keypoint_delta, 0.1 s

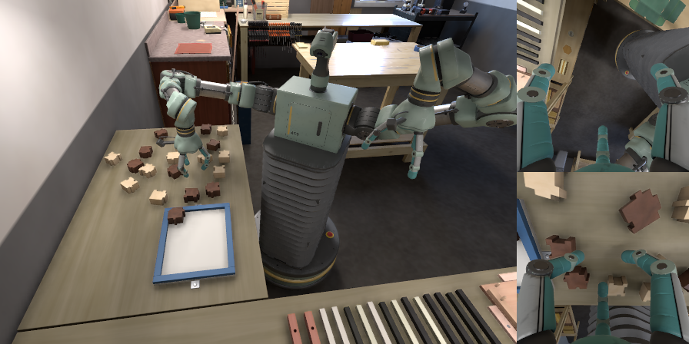R -227 627 762, 0 100 0, 36 0 93, 62, tips 0 -39 147, 34 20 147, -34 20 147. L 381 412 577, 0 100 0, -89 0 45, 142, tips 0 82 147, 71 -41 147, -71 -41 147. Base. Camera 703, 2 64 76, 100 -3 0

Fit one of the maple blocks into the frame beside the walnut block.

R508500570535500498469500500t500500500i499500500m500500500 L500500500500500500500500500 B500500500
